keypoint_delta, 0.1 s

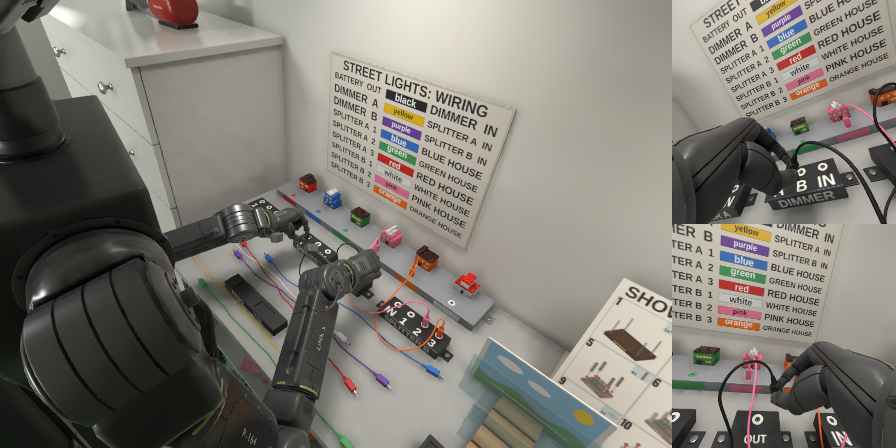R 90 601 619, 6 75 65, 88 -35 32, 2, tips 12 30 105, 13 50 105, 5 38 52, -9 36 47, -18 35 43. L -52 609 722, 47 87 16, -42 38 -82, 3, tips 13 -27 104, 13 -47 105, 6 -38 53, -8 -35 47, -18 -35 43. Base. Camera 701, 3 62 79, 100 -5 0

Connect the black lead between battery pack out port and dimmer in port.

R528505516458483512452493509t503511496i502491497m500500500r500500500l500500500 L518514524529482462524490457t502490497i502509496m500500500r500500500l500500500 B500500500
